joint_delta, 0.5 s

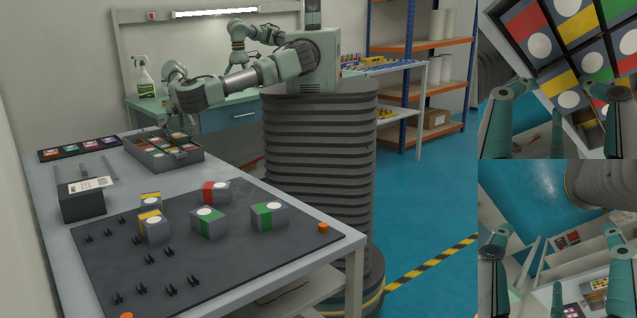R joints 100 48 -82 126 -117 121 134, 385 -204 199, 0 0 -100, 10 100 1, 142, tips 0 -82 147, 71 41 147, -71 41 147. L joints 74 41 -71 103 -146 126 65, 502 221 75, 2 2 -100, 64 77 3, 64, tips 0 45 147, 32 -19 146, -32 -19 146. Torso joints 314. Base. Camera -178 1504 478, 31 -89 -34, -95 -31 -8

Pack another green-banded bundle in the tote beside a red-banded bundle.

L497500500502499499503512t500502499i507496500m493496500 B500500500
